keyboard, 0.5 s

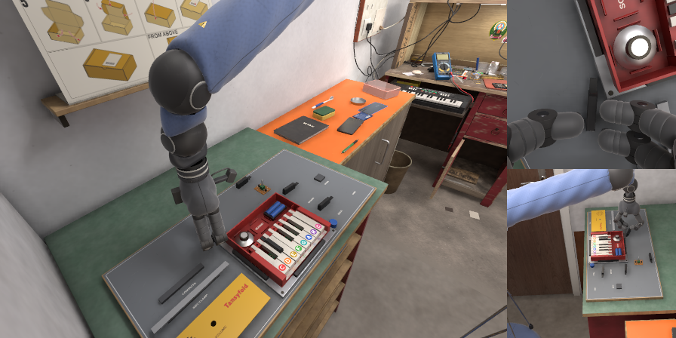R -126 474 383, 1 100 0, 42 0 -91, 13, tips 0 -19 159, 15 17 160, -15 17 160. Camera 524, -3 60 80, 100 4 0

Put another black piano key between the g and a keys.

> d1 f16
